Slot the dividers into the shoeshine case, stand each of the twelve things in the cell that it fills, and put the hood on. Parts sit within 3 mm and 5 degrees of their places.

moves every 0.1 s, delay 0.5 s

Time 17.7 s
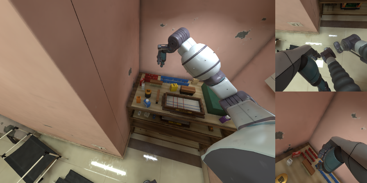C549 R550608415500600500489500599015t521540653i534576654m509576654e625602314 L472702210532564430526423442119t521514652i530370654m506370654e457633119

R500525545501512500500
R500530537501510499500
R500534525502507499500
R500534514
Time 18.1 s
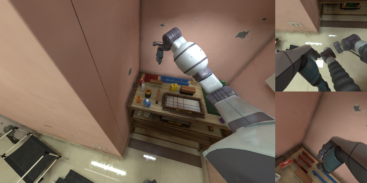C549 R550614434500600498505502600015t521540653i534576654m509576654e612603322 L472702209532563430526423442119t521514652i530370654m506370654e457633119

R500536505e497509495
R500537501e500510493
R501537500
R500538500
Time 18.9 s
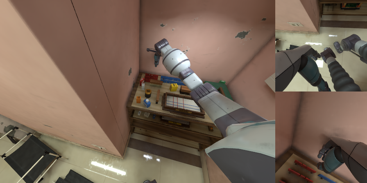C549 R550638456500600500524500597015t521540653i534576654m509576654e595605329 L472702210532564430526423442119t521514652i530370654m506370654e457633119

R501515500
hold
hold
hold
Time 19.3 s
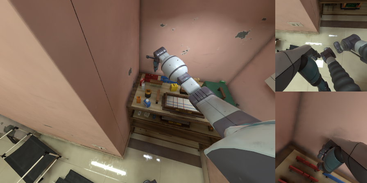C549 R549653456500600500525500597015t521540653i534576654m509576654e593610326 L472702210532563430526423442119t521514652i530370654m506370654e457633119

hold
R499500500
Re491509497
Re483515494
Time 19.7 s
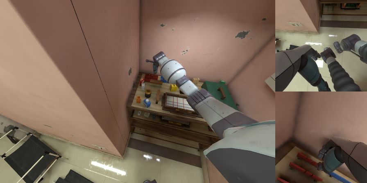C549 R550660456500600500525500597015t521540653i534576654m509576654e592612325 L472702210532563430526423442119t521514652i530370654m506370654e457633119

R500501500e478518493
Re477515494
Re480513495
hold
hold
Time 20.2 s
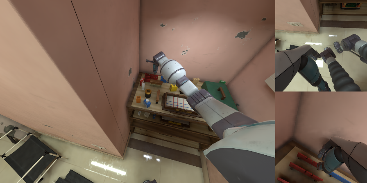C549 R549659456500600500525500597015t521540653i534576654m509576654e588615324 L472702210532563430526423442119t521514652i530370654m506370654e457633119

hold
hold
hold
R499506500
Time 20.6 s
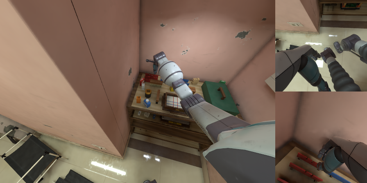C549 R550660456499600500525500597015t521540653i534576654m509576654e581620322 L472702209532563430526423442119t521514652i530370654m506370654e457633119

R498512500500499500500
R498516499
R499515500t500502500i500499500m500499500
R500514500t500505500i500496500m500495500
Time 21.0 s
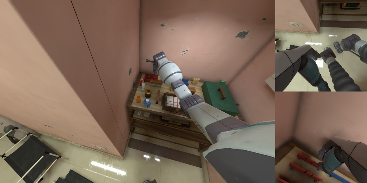C549 R550660456500600500525500597015t521540653i534576654m509576654e581620322 L472702209532563430526423442119t521514652i530370654m506370654e457633119

R500512500i500496500
R500507500t500505500i500495500m500495500
R500503500t500504500i500495500m500495500
Rt500504500i500495500m500495500
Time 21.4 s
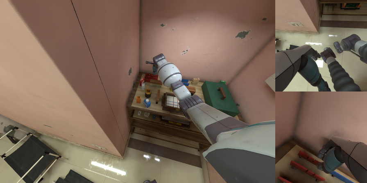C549 R549664456500600500524500597015t521540653i534576654m509576654e581620321 L472702209532563430526423442119t521514652i530370654m506370654e457633119

Rt500502500i500495500m500495500
Rt500505498i500498499m500498498
Rt501514495i499495498m500495497
Rt502524491i498492496m499491495
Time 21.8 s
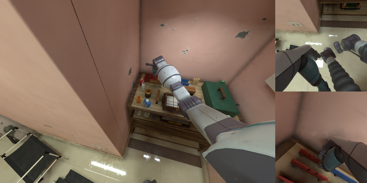C549 R549668456500600500524500597004t522546653i534571655m509570655e580621321 L472702209532563430526423442119t521514652i530370654m506370654e457633119

Rt503524490i497490495m499489494
Ri497489496
Rt503523491
Ri498489496
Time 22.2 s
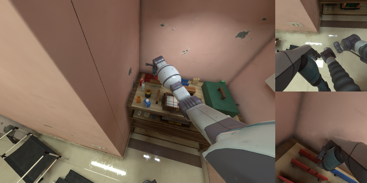C549 R549668456500600500524500597001t522546653i534567655m509567655e580621321 L472702210532563430526423442119t521514652i530370654m506370654e457633119

hold
hold
R500490500
R500478499
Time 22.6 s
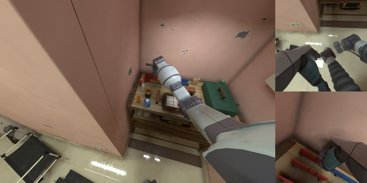C549 R549668456500600500524500597000t522549652i533568654m509568654e580621321 L472702209532563430526423442119t521514652i530370654m506370654e457633119

R501462499500499500500
R503454494499497500500
R510455481498490501500
R517466466497481501500
R524483453496474501500
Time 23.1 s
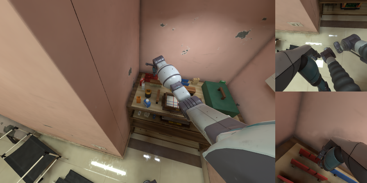C549 R549666455500600500524500597000t522549653i534567654m509567654e580621321 L472702209532563430526423442119t521514652i530370654m506370654e457633119

R527493448496471502500
R528500446494470502500
R528501446494470501500
R527500446494469500500
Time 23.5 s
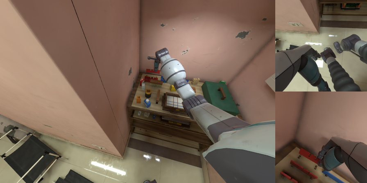C549 R553648448500600498511502599000t522549653i534567654m509567654e591620319 L472702209532563430525423442119t521514652i530370654m506370654e458633119

R527501446494469500500
R527500446494470500500
R527501446494470499500
R527501445494470499500
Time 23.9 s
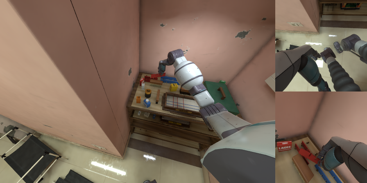C549 R563646428501600493472507596000t522549653i534567654m509567654e612621305 L472702209532563430526423442119t521514652i530370654m506370654e457633119

R527501445494470498500
R527501445494470498500
R526502446495470497500
R523507451495473497500e523486477
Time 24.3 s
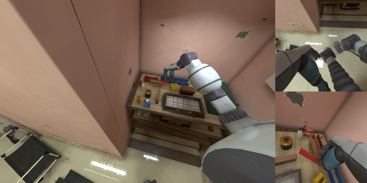C549 R573646406507599489436513576000t522549653i534567654m509567654e630616293 L472702209532563430526423442119t521514652i530370654m506370654e457633119

R519513459496478498500
R512521476497486499500
R505525490
R501519498
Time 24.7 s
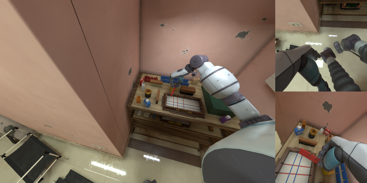C549 R584646384515598488412519543000t522549653i534567654m509567654e644609282 L472702209532563430526423442119t521514652i530370654m506370654e457633119

R500508500
hold
hold
hold
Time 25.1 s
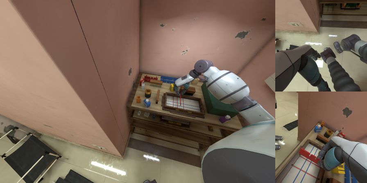C549 R590652374520597490405522523000t522549653i534567654m509567654e648607277 L472702210532563430526423442119t521514652i530370654m506370654e457633119

hold
R500502501500500502500
R500504502500501504500
R500506501500501504500
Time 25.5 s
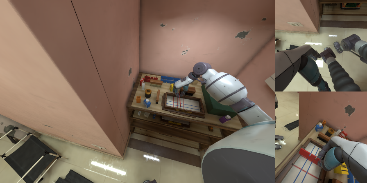C549 R590655373520597489405522523000t522549653i534567654m509567654e648609276 L472702210532563430526423442119t521514652i530370654m506370654e457633119

R500505501
R500504500
hold
R499502500
R498501501
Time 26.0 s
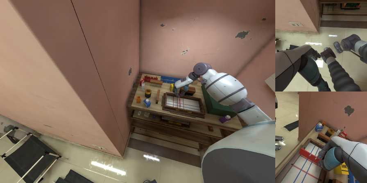C549 R589656374516598488405519523000t522549653i534567654m509567654e647610275 L472702210532563430526423442119t521514652i530370654m506370654e457633119

R498501501501499503500
R500500501501499506500
R503501500501500508500
R506501500501500509500
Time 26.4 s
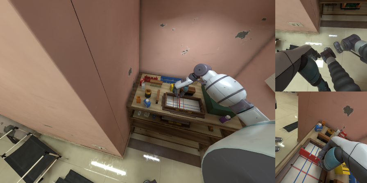C549 R589658374515598489404518523000t522549653i534567654m509567654e647611275 L472702210532563430526423442119t521514652i530370654m506370654e457633119

R506501500502500507500
R504501500502500504500
hold
hold
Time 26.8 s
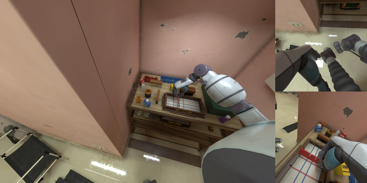C549 R589658374512599490404514523000t522549653i534567654m509567654e646612274 L472702210532563430526423442119t521514652i530370654m506370654e457633119

hold
R501500500501500501500
R502500499503499502500
R501501499503499501500
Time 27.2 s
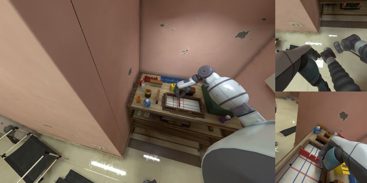C549 R590658374502600492403504523000t522549653i534567654m509567654e646614270 L472702210532563430526423442119t521514652i530370654m506370654e457633119

R500501499502500500500
R499501500501501499500
R499501500501502500500
R500500500502503501500
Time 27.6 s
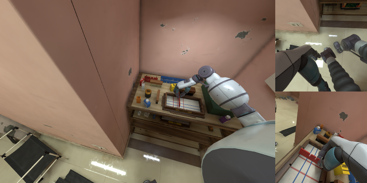C549 R590658374502600492403504523000t522549653i534567654m509567654e646614270 L472702210532563430526423442119t521514652i530370654m506370654e457633119

R500500500502503502500
R501500500502502503500
R502501499502500504500
R504502498503498504500
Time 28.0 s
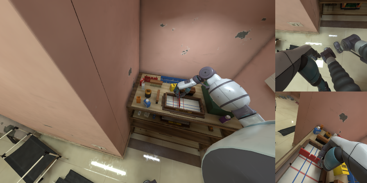C549 R590659374501600496403502523000t522549653i534567654m509567654e646615268 L472702210532563430526423442119t521514652i530370654m506370654e457633119

R503503498503498504500
R502502499
R501502500501499501500
hold
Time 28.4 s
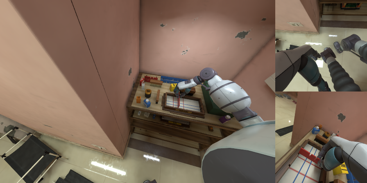C549 R590659374498600498404498526000t522549653i534567654m509567654e645617265 L472702210532563430526423442119t521514652i530370654m506370654e457633119

hold
hold
R500501499502500499500
R499503499503500499500
